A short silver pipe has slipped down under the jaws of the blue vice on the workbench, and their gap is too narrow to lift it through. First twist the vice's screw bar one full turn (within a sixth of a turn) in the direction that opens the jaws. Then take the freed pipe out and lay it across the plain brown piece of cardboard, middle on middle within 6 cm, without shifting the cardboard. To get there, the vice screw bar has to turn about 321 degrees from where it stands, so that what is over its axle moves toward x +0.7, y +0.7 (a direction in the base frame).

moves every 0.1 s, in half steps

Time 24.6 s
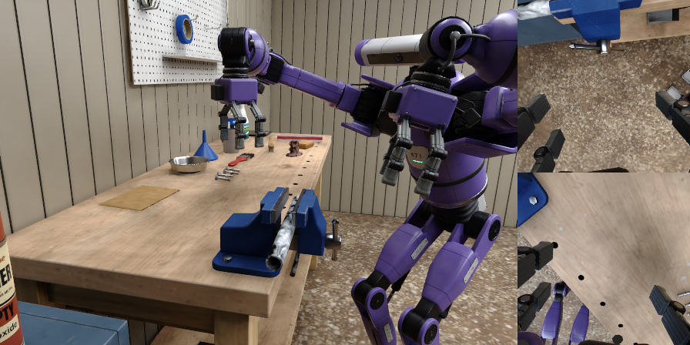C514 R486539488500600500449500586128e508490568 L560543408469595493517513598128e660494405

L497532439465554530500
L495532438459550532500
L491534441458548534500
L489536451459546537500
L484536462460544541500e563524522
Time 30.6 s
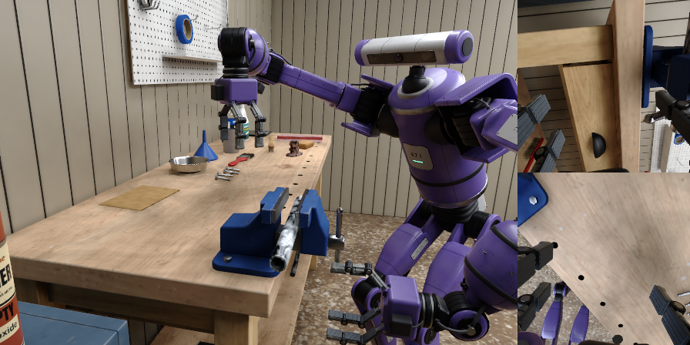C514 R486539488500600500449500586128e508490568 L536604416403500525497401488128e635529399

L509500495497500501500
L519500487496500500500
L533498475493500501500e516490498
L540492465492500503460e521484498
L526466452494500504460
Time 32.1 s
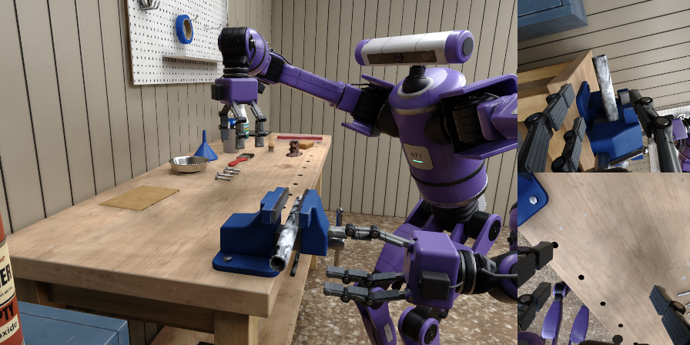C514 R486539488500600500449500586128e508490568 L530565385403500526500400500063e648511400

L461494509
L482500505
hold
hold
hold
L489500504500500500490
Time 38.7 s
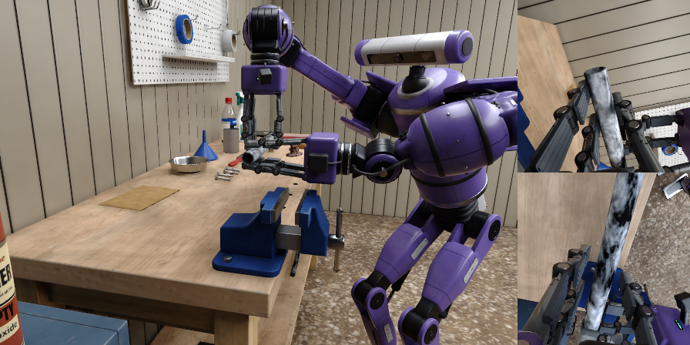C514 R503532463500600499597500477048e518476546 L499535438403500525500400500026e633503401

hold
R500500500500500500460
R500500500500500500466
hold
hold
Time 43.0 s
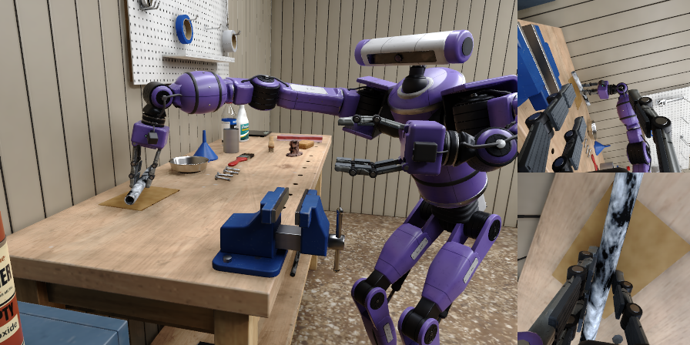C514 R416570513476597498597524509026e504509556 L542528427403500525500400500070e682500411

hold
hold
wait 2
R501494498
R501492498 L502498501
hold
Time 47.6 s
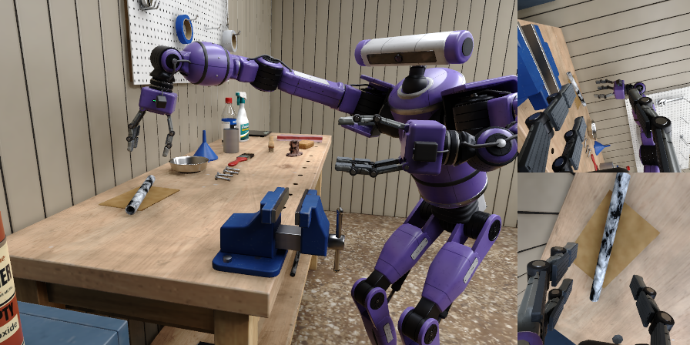C514 R423546513476597497597524509080e506495563 L542527427403500525500400500070e682500411

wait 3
R497502501
hold
R500502500
hold
hold
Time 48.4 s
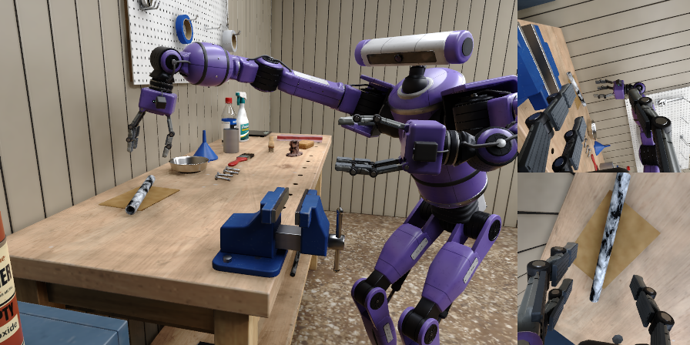C514 R422547513476597498597524509080e506495563 L542527427403500525500400500070e682500411

hold
hold
hold
hold
hold
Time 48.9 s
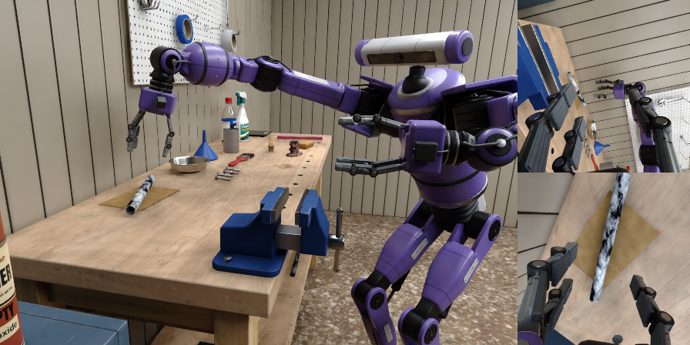C514 R422546514476597497597524509080e506495563 L542527427403500525500400500070e682500411

hold
hold
hold
hold
hold
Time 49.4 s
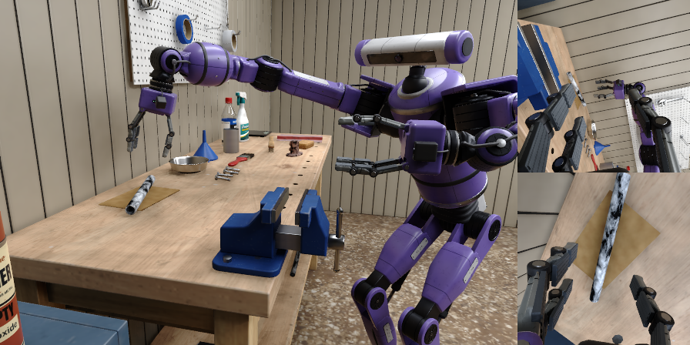C514 R422546514476597497597524509080e506495563 L542527427403500525500400500070e682500411

done
